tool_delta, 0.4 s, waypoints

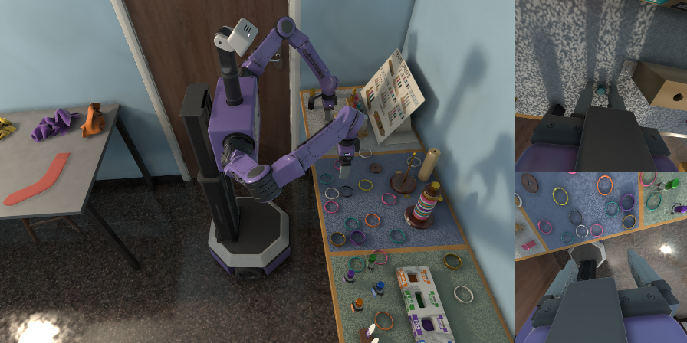R 221 949 804, 0 100 0, -5 0 -100, 94. L 262 1248 1405, 0 100 0, 2 0 -100, 31. Base. Camera 1263, -7 77 64, 100 9 0

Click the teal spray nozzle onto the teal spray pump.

R500500500 L500500500500500501469 B500500500
